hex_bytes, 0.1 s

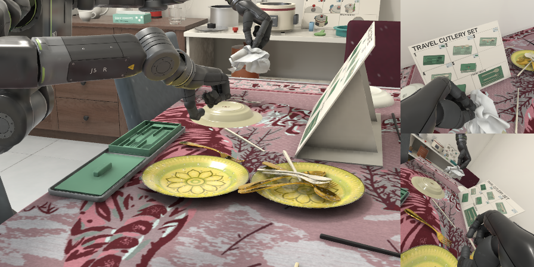R 13 309 1046, 22 94 27, 59 -34 73, 7, tips 18 31 106, 18 63 108, 7 43 74, -10 40 66, -21 39 59. L 144 244 1451, -15 90 -40, -94 -1 33, 0, tips 15 -40 125, 24 -50 126, 3 -46 125, -10 -43 56, -22 -42 51. Base. Camera 1197, 0 32 95, 100 1 0

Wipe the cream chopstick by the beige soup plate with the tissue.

800800800800800800ED28008008008008008008008008008008008008008008008577DD8658157C77ABFFF800800800800800800800800800800800800800800800800800800
